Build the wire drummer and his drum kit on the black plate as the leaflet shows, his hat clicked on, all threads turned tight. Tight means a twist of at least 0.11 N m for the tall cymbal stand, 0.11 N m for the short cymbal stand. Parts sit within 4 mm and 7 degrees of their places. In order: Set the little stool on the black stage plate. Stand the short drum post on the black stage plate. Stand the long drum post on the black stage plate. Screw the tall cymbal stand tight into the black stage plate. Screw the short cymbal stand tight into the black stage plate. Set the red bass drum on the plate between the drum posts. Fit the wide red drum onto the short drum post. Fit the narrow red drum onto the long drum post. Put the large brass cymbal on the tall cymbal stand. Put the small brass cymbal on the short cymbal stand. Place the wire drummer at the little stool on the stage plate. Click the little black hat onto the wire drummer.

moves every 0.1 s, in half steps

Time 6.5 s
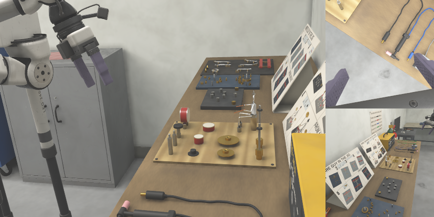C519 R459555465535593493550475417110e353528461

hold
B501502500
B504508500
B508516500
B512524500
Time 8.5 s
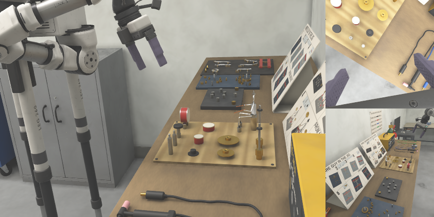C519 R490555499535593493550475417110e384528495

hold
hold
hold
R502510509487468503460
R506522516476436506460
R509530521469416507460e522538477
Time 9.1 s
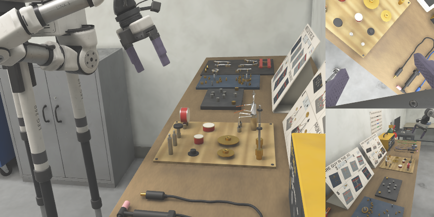C519 R490557501535593493566470431110e386531493

R509528521469416507500e522534479
R508526525469416507500e524534479
R508526525469416507460e526534480
R509528523469416507464e523532483
R511526523469416507500
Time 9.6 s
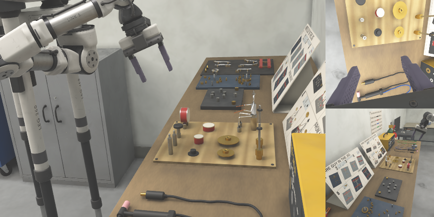C519 R493564506534594493594466503070e391540488

R510526525469416507500
R510524525471416509500
R509526523471416509500e528524486
R509524523471416507500e525520490
R508526525471416507500e525522490
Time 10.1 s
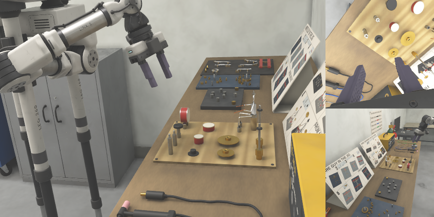C519 R495570512533594493567482572050e398547484

R510526525471416507500e530526489
R510526525469416507500e529522491
R510524525471414507500e527522490
R508524525471414507500e527520492
R508526525471416507500e526516494
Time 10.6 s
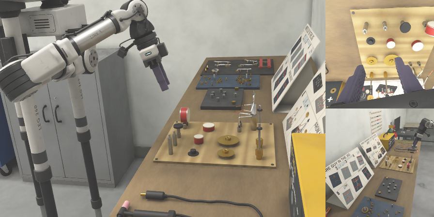C519 R498576519532594493500507600050e405553482

R509526523471416507500e528518495
R511524523471414507500e530516495
R509526523471414507500e526514496
R509528523471416507500e524514496
R509528521473416508500e524518496
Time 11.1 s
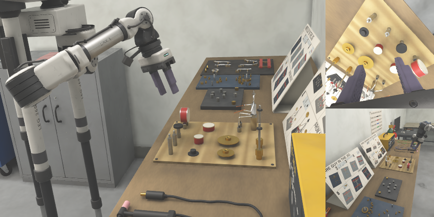C519 R500583525531595492433528569050e412557480

R509528523473414508500e524518496
R507528520473414508500e521512497
R507528520473414508500e519508497
R508530518473416508500
R508530518473416508500
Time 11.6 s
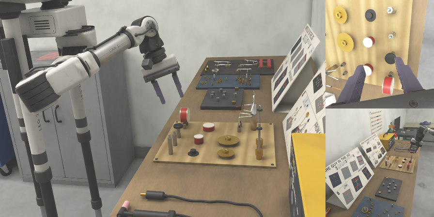C519 R502590530530595493405530498050e418560480

R506532518473414508500
R506532518474414506500e514506501
R506532516474414506500e508500500
R505532514473414508500e512496501
R505534512473414508500e512502501
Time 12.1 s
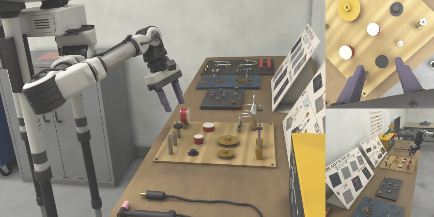C519 R504598534529595493432515428050e421562479

R505534512475418508500e509502498
R504534509480434505500
R502534507487456503500
R501524504494478501500
hold
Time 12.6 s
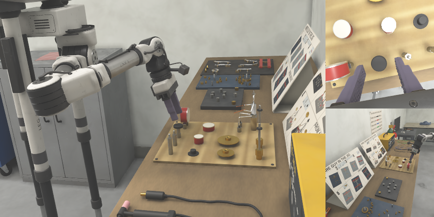C519 R504607536529595492475500403050e423563479

R500500500500500500500
hold
hold
R503516503
R505530505
R505542505
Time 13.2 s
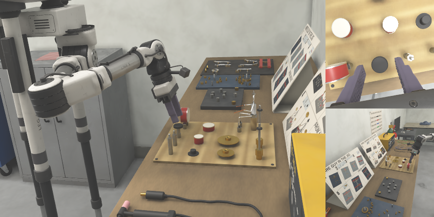C519 R505610537529595492475500403050e424565480

R501544502500500498500
R500536500
R498524500
R500512500
hold
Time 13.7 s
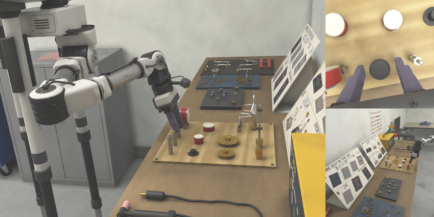C519 R505617537530595493475501403050e422569480

hold
R500500500500500500460
R500500500500500500460
R500500500500500500460
hold
R500500500500500500460
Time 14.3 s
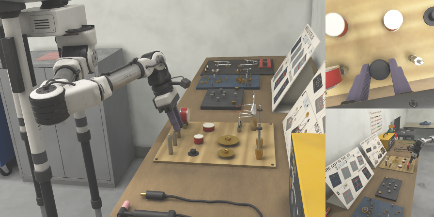C519 R505617537530595493475501403031e423569480

hold
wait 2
R500482500
R500462500
R504434507
R514418520
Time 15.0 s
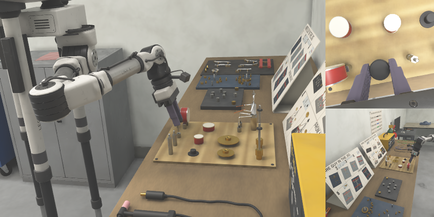C519 R505610538530595493475501403031e424566480

R532418545
R550432566
R561456585e634448523
R568476593e637454536
R571490598
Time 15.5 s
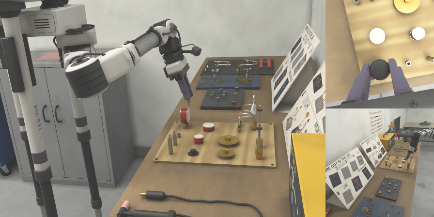C519 R517596554529595492475500403031e452553484

R571498598
R571500598
R571500598
R571500598e602482579
R571500598
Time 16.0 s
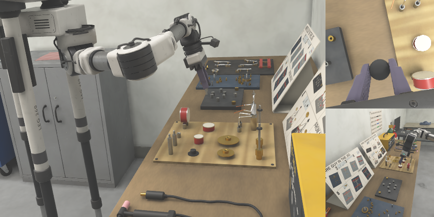C519 R535596578529595492475500403031e482549501

R571500598
R571500598
R571500596
R571500596e561492595
R569504595
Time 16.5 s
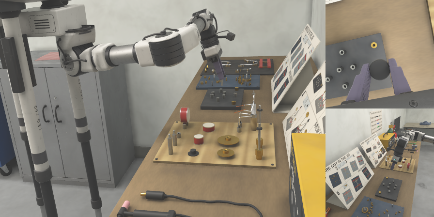C519 R553596603529595492475500403031e502547524

R570512593
R563536586
R556556574
R536564546e519528550
R519556521
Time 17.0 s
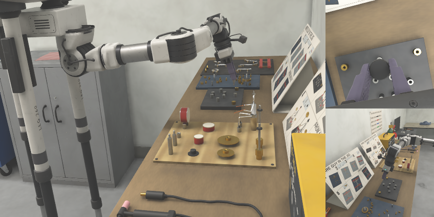C519 R568605623529595492475500403031e512552546

R505534503
R500516500
hold
R500500498
hold
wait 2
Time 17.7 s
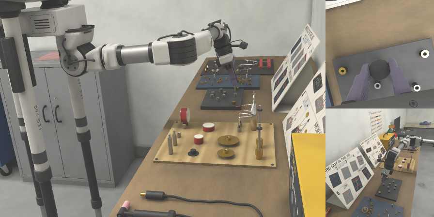C519 R568609623530595493475500403031e512554546

R500504498
R501508496
R501512496
R500512498
R500510500
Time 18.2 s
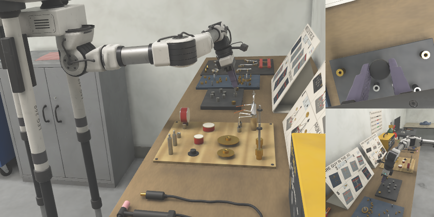C519 R569611623530595493475500403031e512555546

R500510500
R500510500
R500512500
R500512500
R500512500
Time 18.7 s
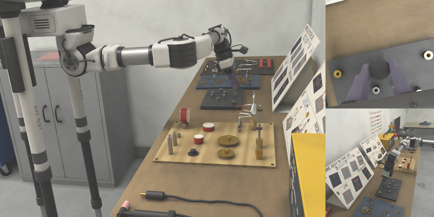C519 R569614623530595493475500403031e512557546

R500510500
R500510500
hold
hold
R500502500500500500515
hold
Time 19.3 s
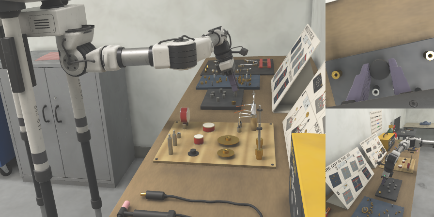C519 R569615623530595493475500403031e512558546

hold
hold
hold
hold
R500474498500500500484
R496450493
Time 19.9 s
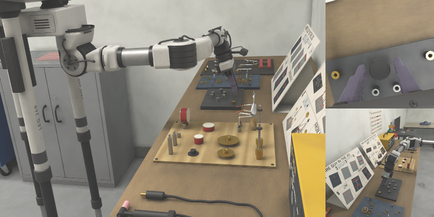C519 R569615623530595493475500403046e512557546

R478438466e487464462
R458448436e474464430
R443464412
R438482402
R434494399
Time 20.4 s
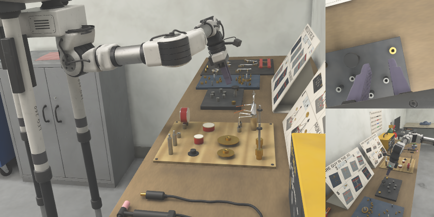C519 R558603607530595493475501403030e505551529

R434500399e437502396
R434502399e431498403
R434502399e423498405
R435502397e415504409
R433500397e406506413
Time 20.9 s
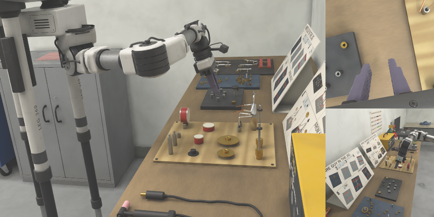C519 R542603582530595493475501403030e487551504

R432500399e397504417
R432502399
R434502399
R434500399
R434500399e366508448
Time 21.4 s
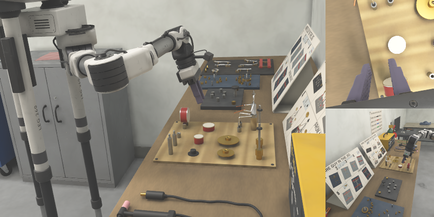C519 R525603557530595493475501403030e458554486

R434500399
R434502399
R434502401
R436506402
R438514408e365522506
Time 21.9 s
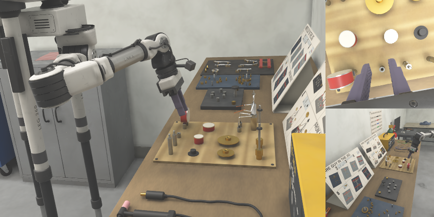C519 R508603532530595493475501403030e422559479

R455528433
R473536460
R490528483
hold
hold
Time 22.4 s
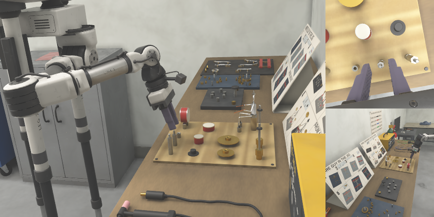C519 R501609522530595493475501403030e407563481

hold
R502516500502502500500
R502532500
R502544500
R500544500
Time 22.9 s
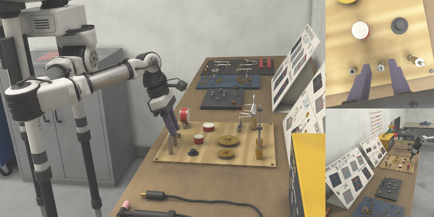C519 R502616522529595493474501403030e407566481

R500536500
R500524500
R500512500
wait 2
R500500500500500500470
hold
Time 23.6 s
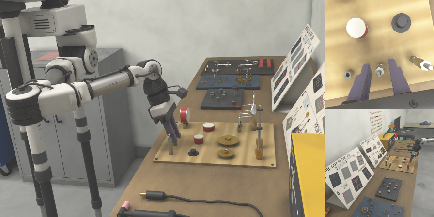C519 R502620523530595493474501403030e406569482

hold
hold
hold
hold
hold
hold
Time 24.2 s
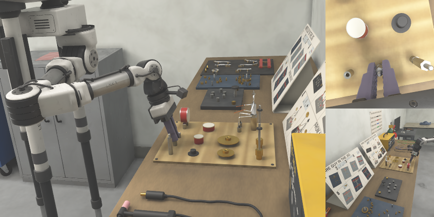C519 R502620523530595493474501403011e406569482

R500482500
R500460502
R504434509
R511420523
R523418549e567446488
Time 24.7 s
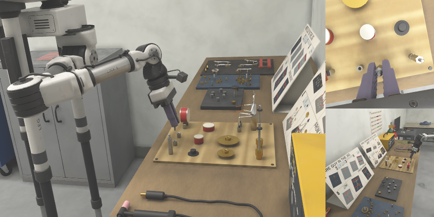C519 R503606525530595493474501404011e410563481

R535430575
R544454595
R548478605e638460507
R549492609e642464519
R551498609e643468531
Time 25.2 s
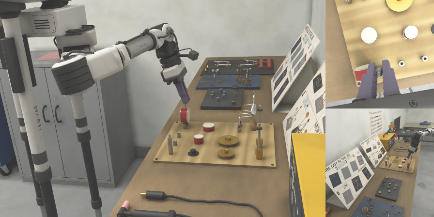C519 R514598550529595493474501404011e440552481

R551498611
R551500611
R551500611500500498500
R549500609
R549500609e610480581
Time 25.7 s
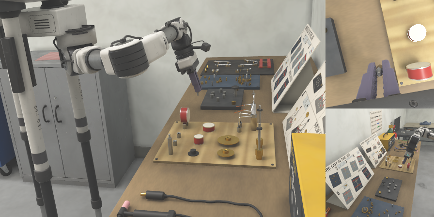C519 R527598577529595493474501404011e475547496

R549500609
R549498611
R549498611
R549500609
R549500609e567494605
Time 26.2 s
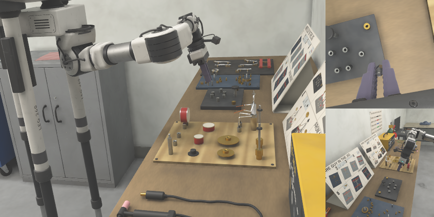C519 R540598605529595493474501404011e498544519

R549500609e558494607
R549500609e550498607
R549506609e543508608
R548516607e537510610
R544538597e529522600
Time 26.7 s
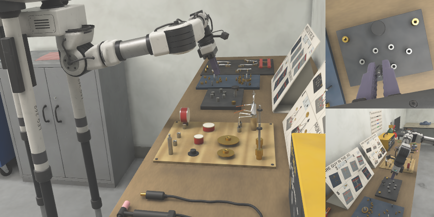C519 R552600632529595493473501404011e511545547

R538560581e521536581
R525568549e514540553
R513560522e506528524
R505536503500500500500e502518507
Re500510498
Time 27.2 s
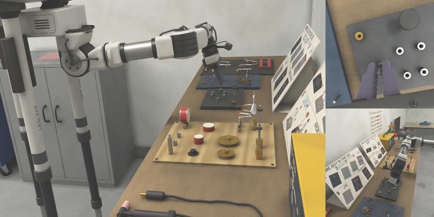C519 R557613641529595493474501404011e514552559

hold
hold
hold
R500502500
R498506500
R498510500500498498500
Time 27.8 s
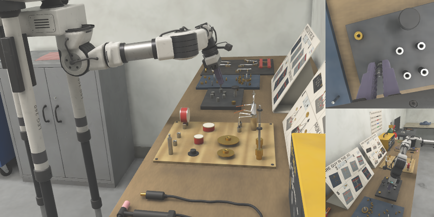C519 R556614641529595493474501404011e514552559

R500510500
R500510500
R500510500
R500512500
R500512498
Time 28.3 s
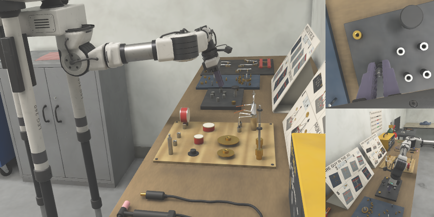C519 R557616641530595493475501403011e514554559

R500512500
R500510500
R500508500
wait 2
R500502500500500500515
hold
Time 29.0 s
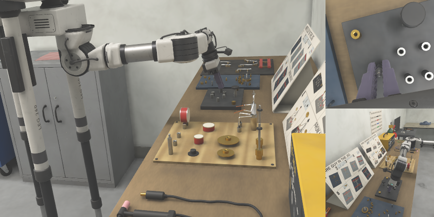C519 R557618641530595493475501403011e514555559

hold
hold
hold
hold
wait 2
R500476500
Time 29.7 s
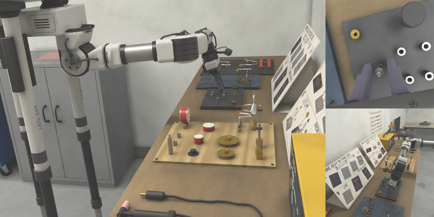C519 R556618641530595493475501403026e514555559

R499452498500500500504e498468500
R495432486
R487430470
R476442440
R464462413
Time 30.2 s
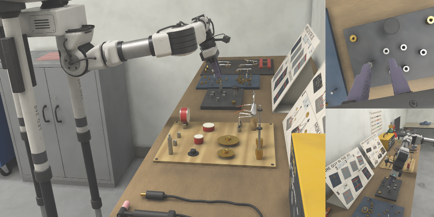C519 R553603633530595493475501403030e513547552

R456480396e470484398
R455490392e462486396
R455496392e454490394
R455500392e448500394
R455500392e441500399
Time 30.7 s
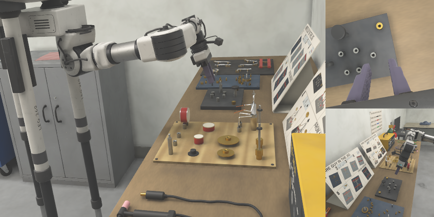C519 R541601606531595493475501403030e502545526

R455500392e433498403
R452498393
R452498393
R455500392
R455498392e397504415
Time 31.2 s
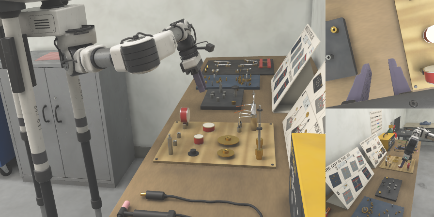C519 R530600580530595494475502403030e482546501

R455498392e391506424
R454498394e383506430
R454498394
R453500391500500502500
R453498391
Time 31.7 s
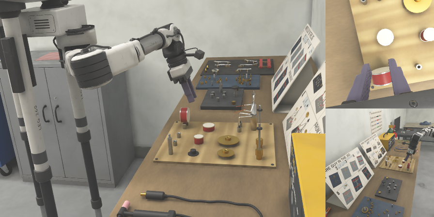C519 R518600553530595494475501403030e452549484

R454498394e366518469
R454498394500502502500e365518479
R454498394e367518490
R454498394e369522498
R454500394e378522509
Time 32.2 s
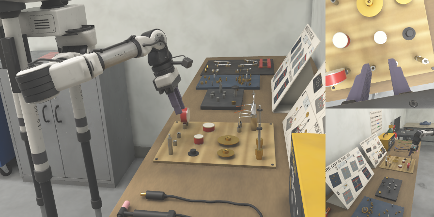C519 R506599526530595493474501403030e418555480

R454506396e387528515
R456514403e403526519
R468526428
R481534458
R494524482
